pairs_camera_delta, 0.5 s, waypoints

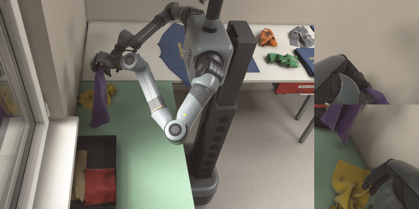R -259 -191 1829, -8 70 71, -76 42 -50, 40, tips 17 18 123, 26 75 125, 6 75 125, -15 75 121. L -277 -175 1454, -55 43 71, 74 65 18, 0, tips 16 -41 123, 24 -50 125, 6 -49 124, -13 -48 121. Base. Camera 2133, 8 -69 -72

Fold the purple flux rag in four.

R: position x=+0 y=+0 z=+0 grip=-1 thumb thumb_x=+0 thumb_y=-1 thumb_z=+0 index index_x=+0 index_y=+0 index_z=+0 middle middle_x=+0 middle_y=+1 middle_z=+0 ring ring_x=+0 ring_y=+0 ring_z=+0 | L: position x=-4 y=-34 z=-41 rotation rx=+2.9 ry=-16.6 rz=-5.3 thumb thumb_x=+5 thumb_y=-29 thumb_z=-15 index index_x=-2 index_y=+19 index_z=-9 middle middle_x=+0 middle_y=+7 middle_z=-5 ring ring_x=+0 ring_y=+0 ring_z=+0 | base forward=+0 left=+0 turn_left=+0.0
